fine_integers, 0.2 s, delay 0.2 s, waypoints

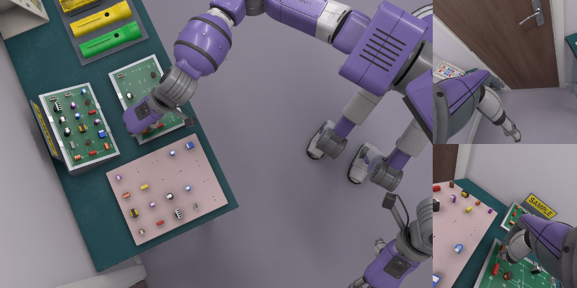R 477 -573 822, 3 -2 -100, 83 -56 4, 4, tips 15 32 125, 16 59 126, 7 44 65, -10 42 58. L 502 19 1021, 0 0 -100, -100 0 0, 96, tips 15 12 123, 21 -106 124, 4 -106 125, -13 -107 122. Base. Camera 639 -280 2048, -18 -9 -98, -53 85 2
47709,-57304,82209,27461,14504,318,394,1499,3243,12460,1593,5859,12590,666,4415,6466,-971,4154,5780,50165,1949,102052,22212,-22205,-86,9600,1510,1201,12308,2106,-10571,12421,400,-10626,12528,-1251,-10685,12156,0,0,0

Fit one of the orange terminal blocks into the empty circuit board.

47594,-57242,82198,27518,14352,351,0,1599,4242,12192,1772,4946,12309,657,4407,6524,-970,4104,5856,50165,1955,102015,22204,-22216,-5,9600,1510,1201,12308,2106,-10571,12421,400,-10626,12528,-1251,-10685,12156,27,11,0
